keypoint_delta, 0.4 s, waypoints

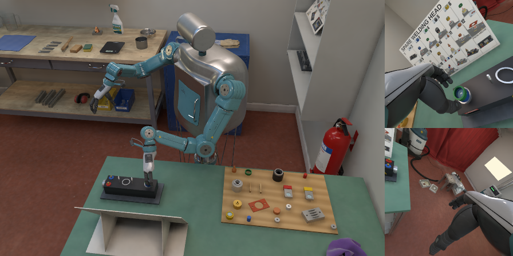R -504 1034 1439, 0 100 0, -83 0 -56, 96, tips 15 -12 123, 21 106 124, 4 106 125. L -221 1161 1031, 2 100 0, -11 0 99, 48, tips 15 -15 124, 24 -78 125, 6 -78 125. Base. Camera 1283, -1 64 77, 100 1 0

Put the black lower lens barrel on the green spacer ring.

R500500500 L584474471514499512489500489t500506500i500494500m500494500 B500500500
